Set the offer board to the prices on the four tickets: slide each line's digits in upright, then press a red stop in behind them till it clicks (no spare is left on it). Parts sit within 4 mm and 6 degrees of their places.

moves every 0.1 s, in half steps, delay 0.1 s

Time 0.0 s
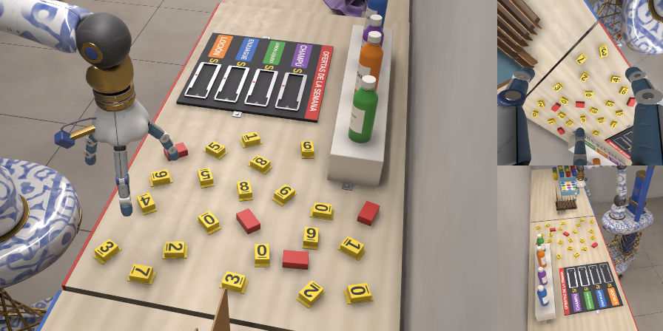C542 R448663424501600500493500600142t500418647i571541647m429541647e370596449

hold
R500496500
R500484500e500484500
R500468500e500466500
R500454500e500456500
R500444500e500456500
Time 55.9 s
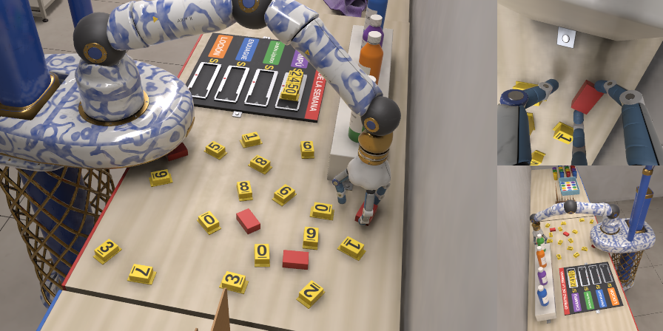C542 R560728465500600500586500450061t500455647i532516650m469515649e500628506

R462450507500486500500
R436448512500474500500
R406462519501460502500
R387480531501450502500e448410521
R383492546501444502500e445416523
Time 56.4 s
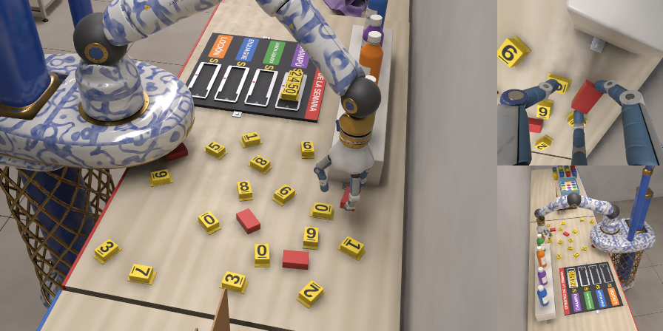C542 R545718468501600500595499470061t500455647i532516650m469515649e490607511

R389496561501442502500
R406500582501442502500
R426500598501444502500
R453500612501444502500
R477500622501442502500
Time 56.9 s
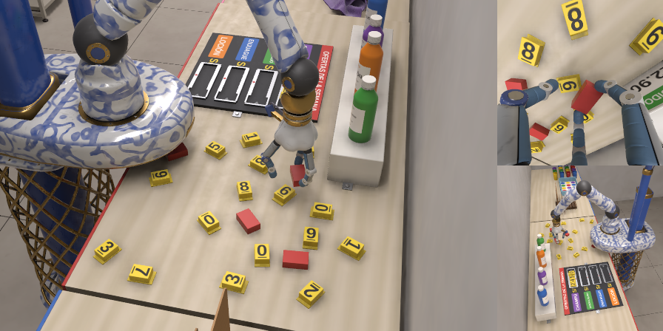C542 R520717487501600500598499520061t500455647i532516650m469515649e476591518

R497500624501442502500
R512500623501444502500e489498557
R521500623501444502500
R525500624501444502500
R525498622500444500500
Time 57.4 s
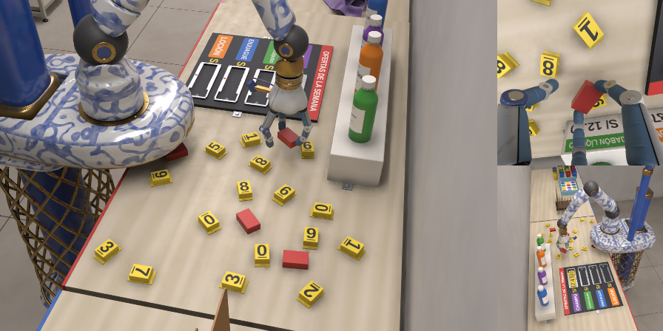C542 R522717520500600500575500566061t500455647i532516650m469515649e473590532

R522500621502446499500
R514500618502448499500
R507500610502452499500
R497500592500460500500
R492500570500468500500
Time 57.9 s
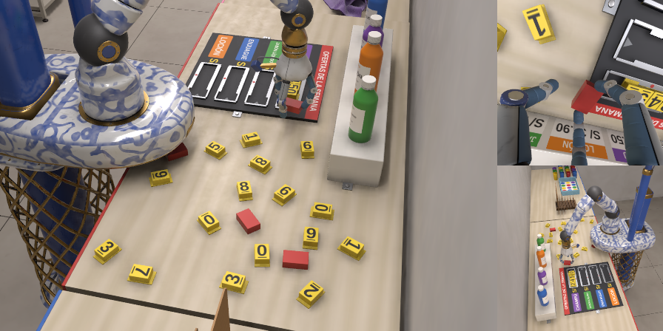C542 R525717551500600499536500593061t500455647i532516650m469515649e472593543

R492506542502480499500
R494512522503488501500
R497510508
R501506502
R500502500e499502507
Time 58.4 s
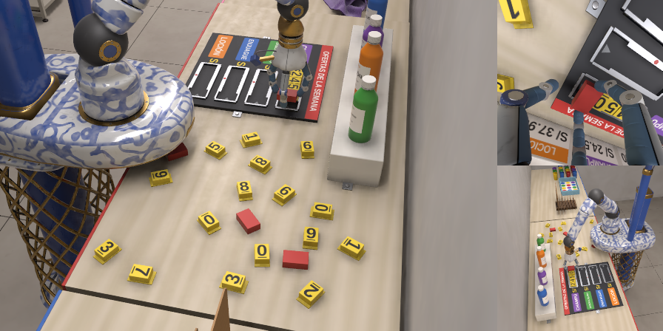C542 R523719559500600500523500597061t500455647i532516650m469515649e473595545

hold
R500500500
hold
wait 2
R502506499
R505514496500498500500
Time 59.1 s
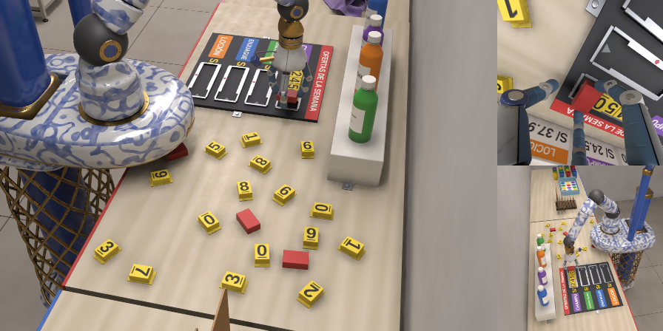C542 R524720559500600500523500597061t500455647i532516650m469515649e473595546

R503520497
R502520499
R500518500
R500514500
R499510498
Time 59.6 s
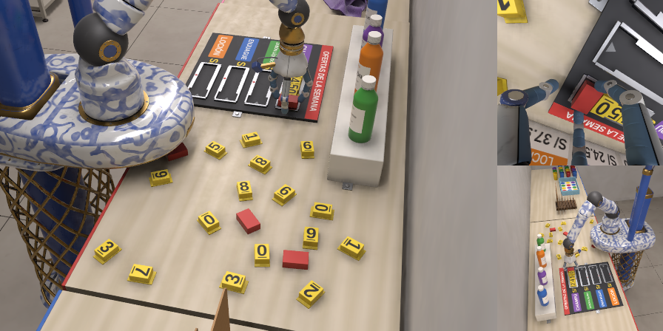C542 R524724559500600500522500597061t500455647i532516650m469515649e476598546

R500508500
R500504500
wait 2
Ri494499499m505500499
R500500500i499500500m500500501
Rt500499500i501501500m499501500
Rt500498500i501501500m499501500
R500498500t500497500i502502500m498501499
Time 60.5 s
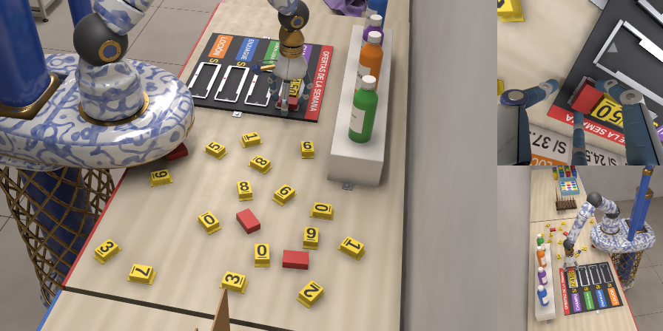C542 R524725559500600500522500597063t500454647i534516650m467515650e476599546

Rt500496500i502502499m498502499
R500494500t500493500i506505498m493506498
R500490500t500495500i507506497m492507498
R502484510t500499500i505505498m495505498
R508482525t500503500i501503499
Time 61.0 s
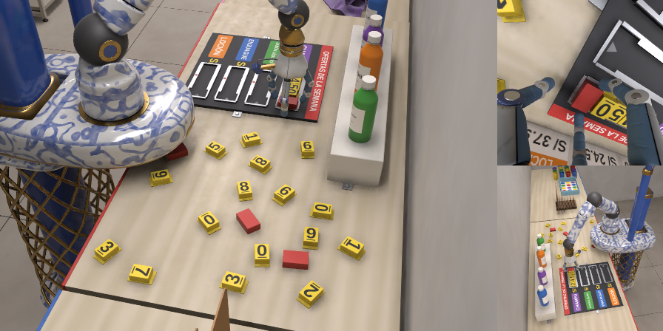C542 R524724559500600500522500597079t500447647i539521648m461521648e475598546

R518486553t500504500
R524492573t500504500i499500500m501500500
R518498560t500504500
R510504535t500504500m501500500
R504506514
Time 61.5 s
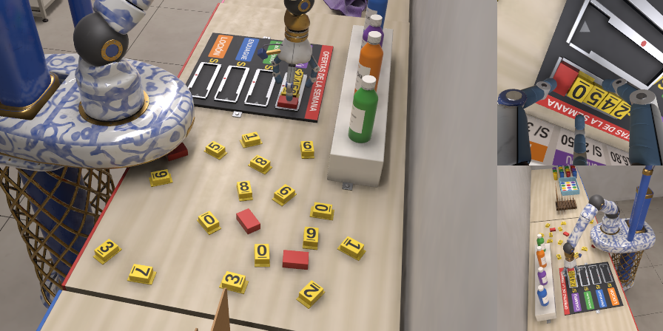C542 R528722572499600500522500597076t500453647i540523647m461522647e475601553

R502506504
hold
hold
hold
R500512500
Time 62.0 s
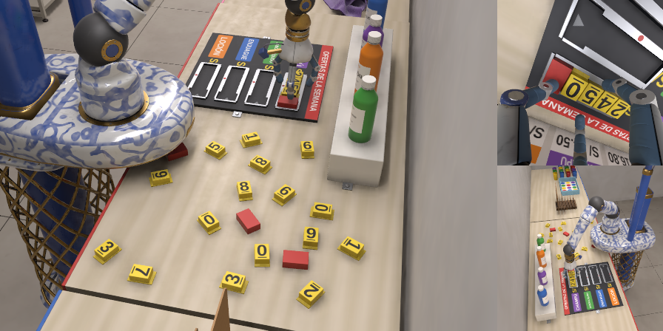C542 R529723573500600500522500597075t500455647i540523647m461522647e475602553

R500524500
R500528500
R500532500
R500532500
hold
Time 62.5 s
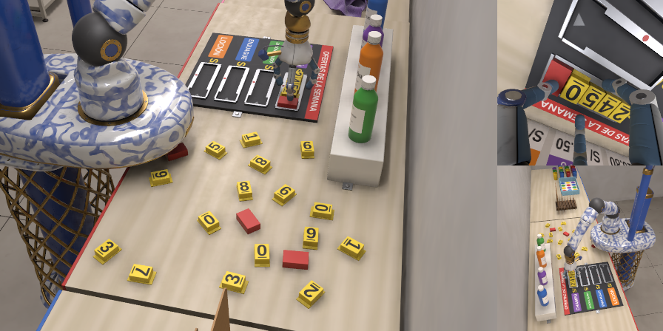C542 R529725573499600497523503597074t500455645i540523647m461522647e476604555

hold
Rt500499503
R501522502t500501503i497498500m503499500
R501500502t500503502i495497500m505498500
R500478500t500504501
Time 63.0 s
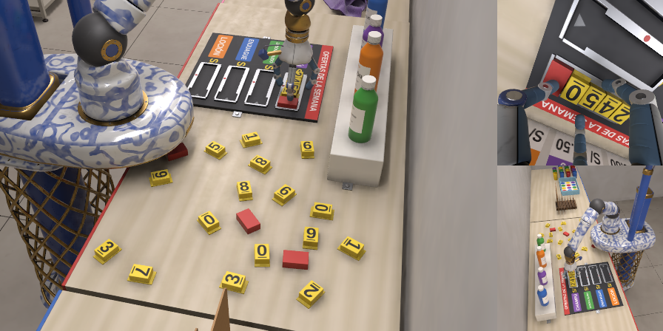C542 R529724573499600496523504597071t500455647i537522647m463522647e475604555

R501462497t500505500i496498499m504498500e485468480
R499456492506500498500i496497499m504497499
R501472467504502498500t500511498i485491496m514491496
R505490435502506499500t500504499i496497499m504497499
R503498403500508500500t500499500i503502501m497502501
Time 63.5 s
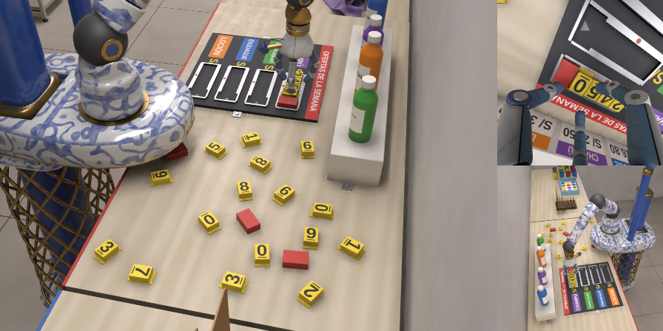C542 R529717566500600500524500597047t500466646i526515645m474515645e473598549

R497500384500510500500
R491500374500510500500t500497501i505503501
R487500374500512500500
R483498375498512501500
R481498376498510501500e501486445
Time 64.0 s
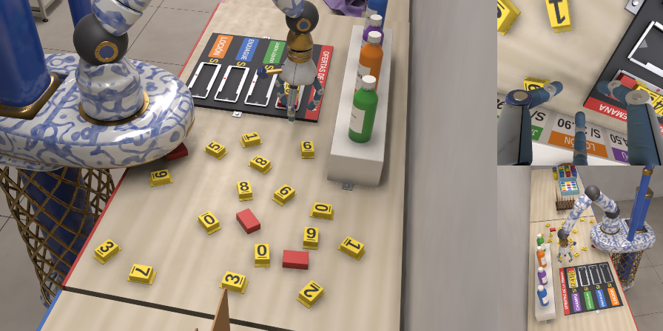C542 R527717534501600500534500594061t500461647i533519647m467519647e475592533

R479500377501510502500e500490444
R481500376500512500500
R483500375498512501500
R487500374498512501500
R492500376500510500500
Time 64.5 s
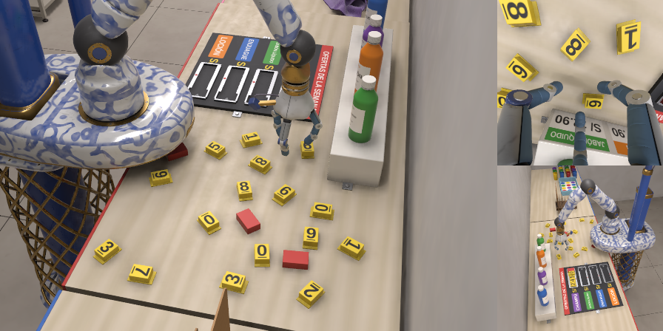C542 R523717501500600500543500590061t500461647i533519647m467519647e475590516

R498500375500510500500
R509500375498512501500
R518500376498512501500e523528445
R530502379500512500500
R542500381500512500500
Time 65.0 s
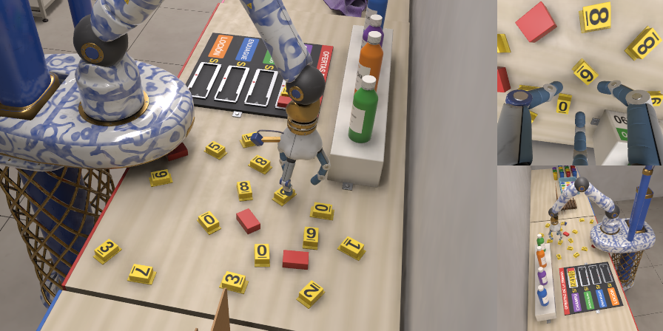C542 R526717469500600501552500585061t500461647i533519647m467519647e480596500

R557500386497510499500
R567500394497510499500
R572502407499512498500
R572502418499510498500
R560510441499508498500
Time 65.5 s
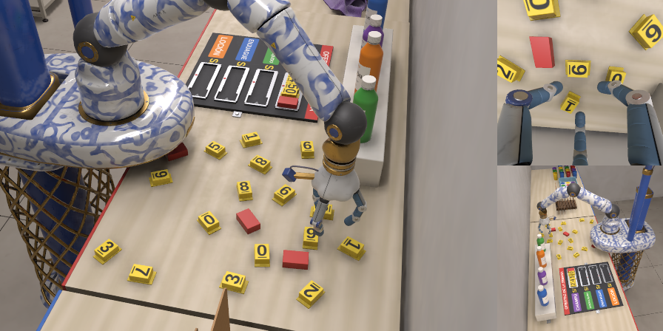C542 R543717442499600500560500580061t500461647i533519647m467519647e488614485

R544516465499506498500
R524514484
R510508494
hold
hold
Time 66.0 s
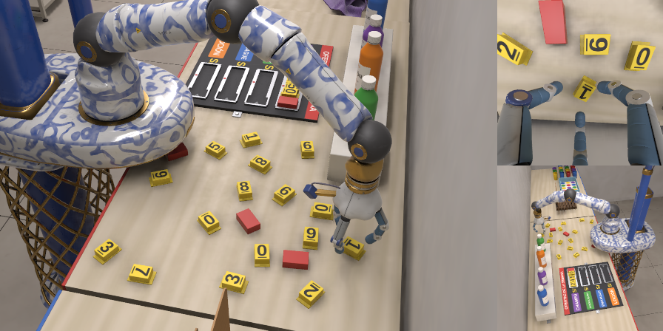C542 R549720437500600500562500579061t500461647i533519647m467519647e491622481

hold
R505514496500498500500
R509530490500496500500
R507538491
R503534497
R501524502
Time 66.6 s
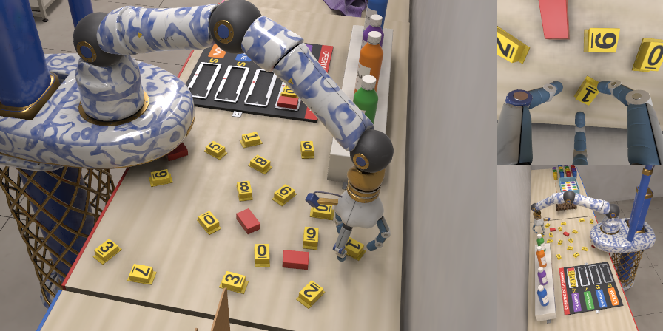C542 R551726435499600500560500580061t500461647i533519647m467519647e492628479

R500514500
hold
hold
hold
Ri492496502m508495502
hold
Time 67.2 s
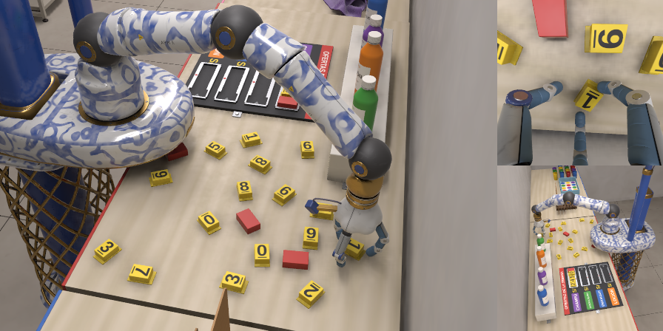C542 R551729436500600500560500580061t500461647i533519647m467519647e493629479

Ri492495501m509495501
Ri489494499m511494499
Ri488493498m512493498
Ri488494497m512494497
Ri489497497m512497497
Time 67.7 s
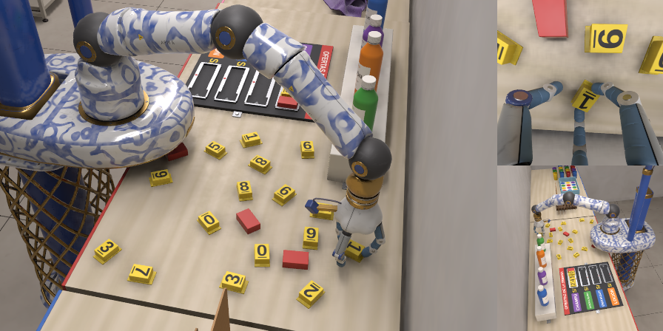C542 R551728436500600500560500580048t500461647i526512649m474511649e493629479

Ri489499497m511500497
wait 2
R498482505
R492464512e494464522
R479450533500498500500
R464448558500494500500
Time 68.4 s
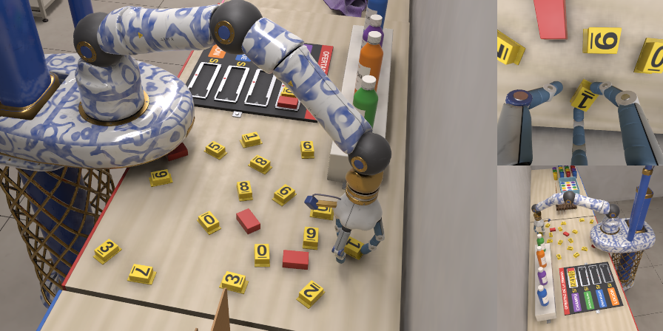C542 R549724437500600500560500580047t500461647i526511649m475511649e492622483

R448460584500492500500
R439480603500490500500
R436494613501488502500
R437498615501488502500
R441498618501488502500
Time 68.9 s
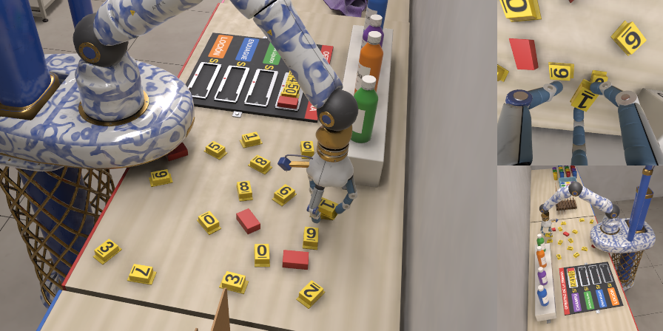C542 R535717461501600500554500584047t500461647i526511649m475512649e483600498

R443498619501488502500
R448500619501488502500
R450500620501488502500
R453500621501488502500e473472565
R455498622501488502500
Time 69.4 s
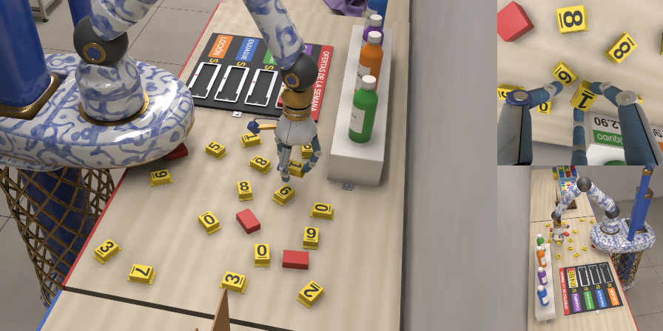C542 R521717492501600500544500590047t500461647i526511649m475512649e474589513

R460498623501488502500
R464500621501490502500
R466500622501490502500
R469500623501488502500
R471500624501488502500
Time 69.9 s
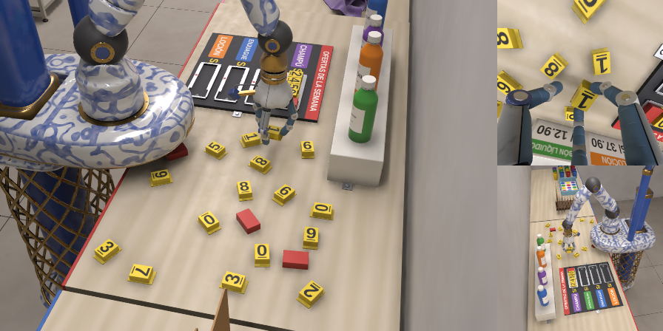C542 R511717525500600499535501594047t500461647i526511649m475512649e467585530

R476500625500488500500
R481500621502490499500e477504564
R482500614503490501500
R487500594501492502500
R492500570500494500500
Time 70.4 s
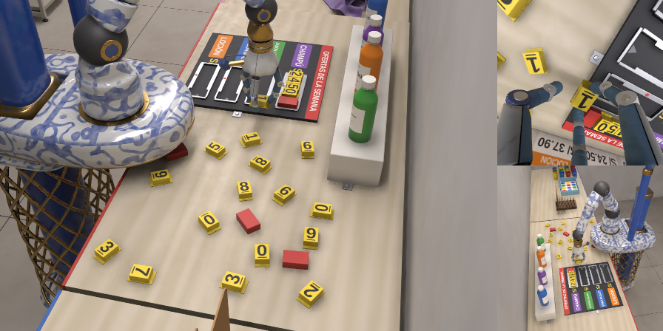C542 R504717556500600499526501597047t500461647i526511649m475512649e461587545

R497506545502496499500
R497512523
R499510509
R501506502
hold
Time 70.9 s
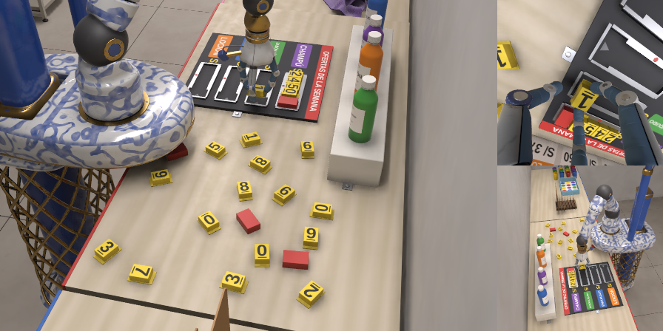C542 R503719565500600500524500597047t500461647i526511649m475512649e462588549

R500502500
hold
hold
hold
R500506500
R500514500
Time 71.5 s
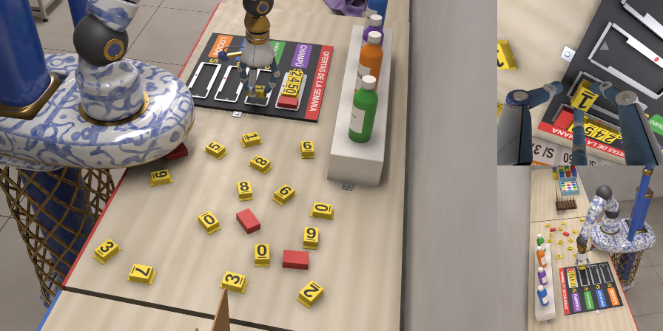C542 R504720565500600500524500597047t500461647i526511649m475512649e462589549

R500520500
R500520500
R499520498
R499516498
R500512500
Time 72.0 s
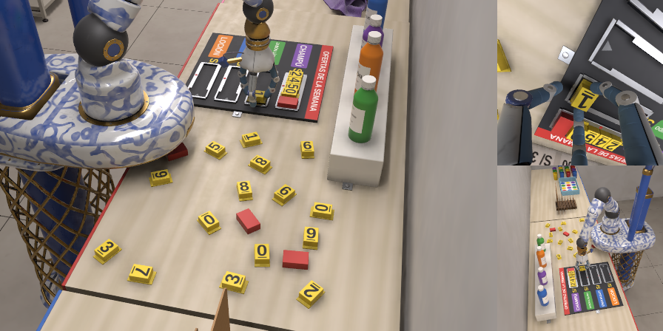C542 R503725565500600500523500597047t500461647i526511649m475512649e466592550

R500508500
hold
hold
R500500506
R504498516
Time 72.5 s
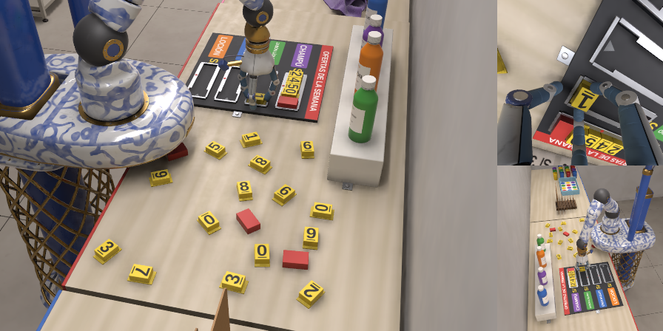C542 R503726565500600500524500597047t500461647i526511649m475512649e466593551

R508498529
R510500539
R506500536
R506500526
R504500514
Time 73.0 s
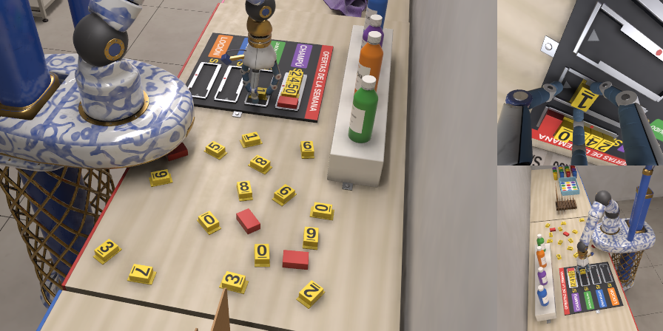C542 R505726573500600500524500597047t500461647i526511649m475511649e465595555

hold
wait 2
Ri494500499m506500499
R500498500i499500500m500499500
Rt500499500i501500500m499500500
R501494497t500498500i501501500m499501500
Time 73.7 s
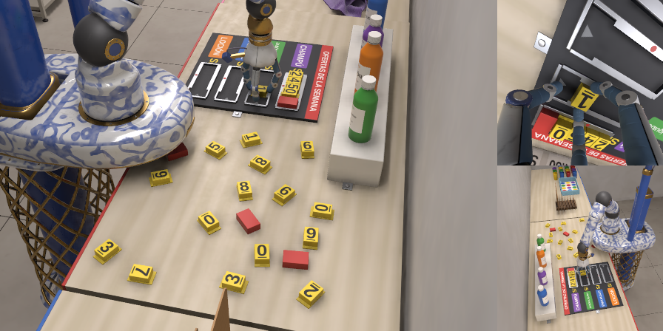C542 R505726574500600500524500597048t500461647i527512649m473511649e465595555

R501480497t500497500i502501499m499502499
R501464491500502500500t500496500i502502499m498502499
R503460466500512500500t500494500i507506499m493506499
R507466434500522500500t500496500i507507499m492507499
R512480404500534500500t500499500i505505499m495506499e497478460
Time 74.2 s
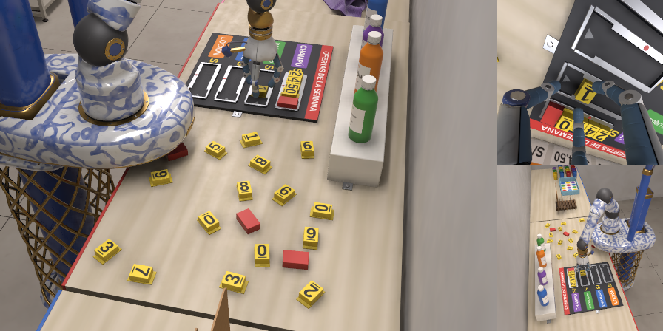C542 R506719569500600500529500596060t500456647i531515648m469515648e462589549

R513492384500544500500t500503500i501503499m498503499
R513498375498548501500t500504500m500501499
R514498373498550501500t500505500
R515500375498550501500t500504500
R513500375500548500500
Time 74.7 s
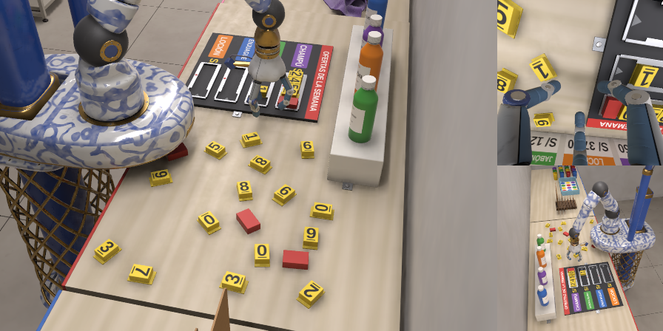C542 R510717538500600500564500576063t500459647i534519647m466519647e466586536

R515500375500548500500
R515500375498548501500e525506457
R515500375498548501500e526512459
R513500375498548501500e527514454
R514500373497550499500e528518452
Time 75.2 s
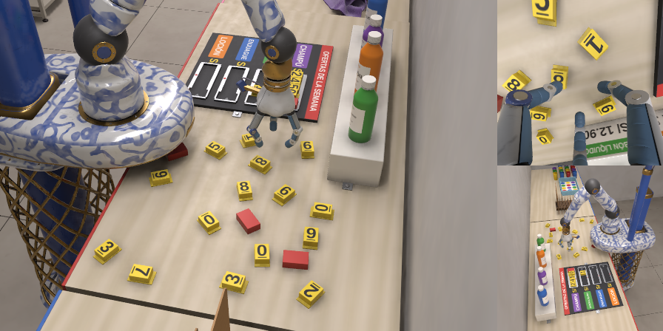C542 R514717505499600500591500542062t500461647i534519647m466519647e473588523

R515500375497550499500e529520451
R515500375499548498500e531526450
R515500375500548500500e532530448
R515500375500548500500e532536448
R515500375498548501500
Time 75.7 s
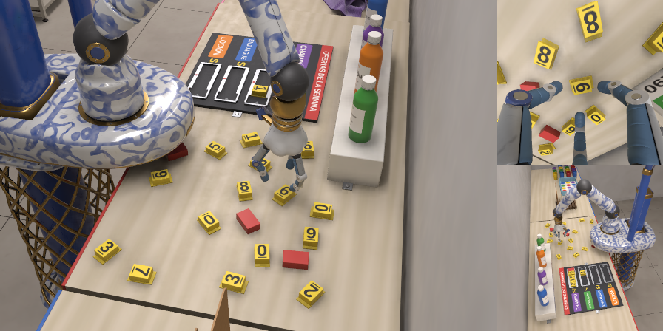C542 R518717472499600501600501498062t500461647i534519647m466519647e481596509

R514500373497548499500
R514500373497548499500
R514500373499548498500
R515500375499550498500
R514500382497548499500
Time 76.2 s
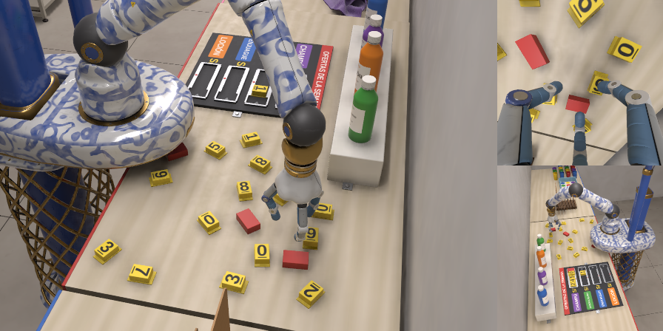C542 R522717438500600501589501455062t500461647i534519647m466519647e488609492

R511502391497544499500
R509510418499534498500
R507516445499522498500
R504514472497512499500
R502508488
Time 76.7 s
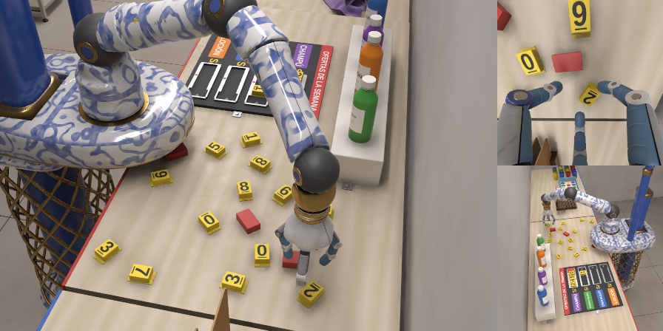C542 R525719416500600501571501430062t500461647i534519647m466519647e490621480

hold
hold
hold
hold
R500514489500496500500e505520491
R500528480
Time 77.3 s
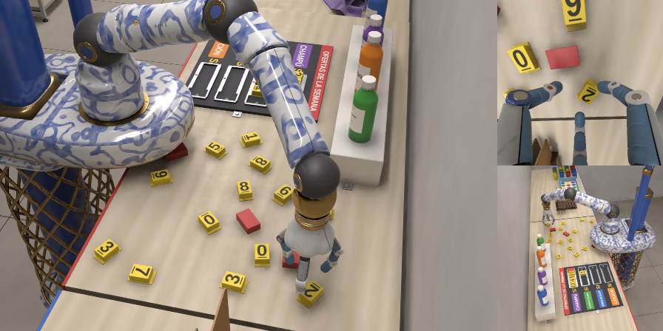C542 R525720415500600500571500430062t500461647i534519647m466519647e490623479

R501536482500496500500
R501532493
R500524500
R500512500
hold
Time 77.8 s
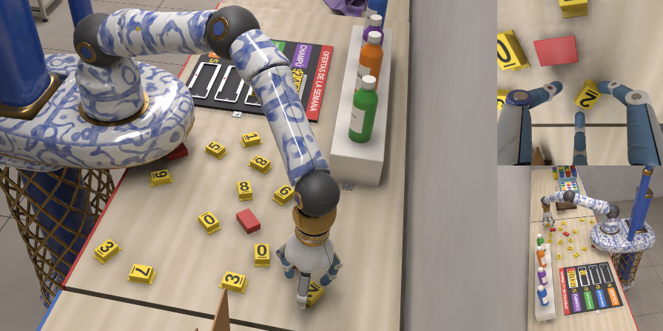C542 R525728413500600500573500431062t500461647i534519647m466519647e491629476

hold
hold
Ri491495501m508496502
hold
Ri491495501m509495501
Ri490494499m511494499
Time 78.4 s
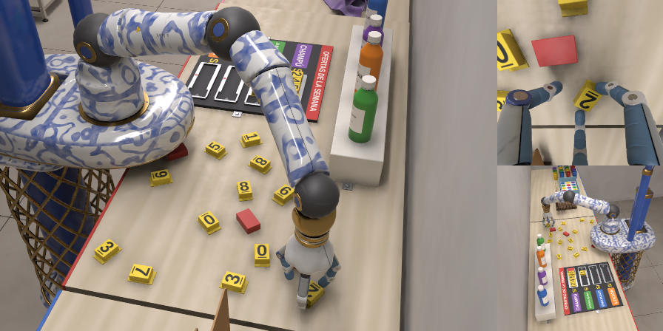C542 R525728413500600500573500431052t500461647i527516648m472516649e491628476

Ri489493498m512493498
Ri488495497m512495497
Rm511498497
Ri489499498
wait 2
R500484504
